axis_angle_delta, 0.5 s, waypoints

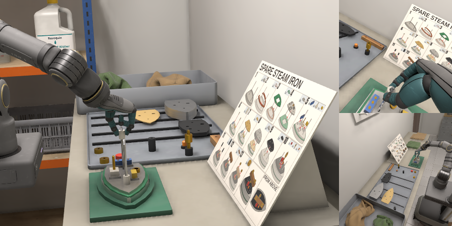R 408 -273 134, 1 37 -93, 100 0 1, 4, tips 14 27 105, 14 49 106, 5 38 53. Base. Camera 355 -1471 467, 13 96 -24, 99 -15 -4

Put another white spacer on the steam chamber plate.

position: 0.0 0.0 -4.0; rotation: -0.97 -0.22 0.02 0.1; gripper: 0.0; thumb: 0.2 1.2 -0.3; index: 0.2 -1.1 -0.4; middle: 0.0 0.0 0.0
base: 0.0 0.0 0.0
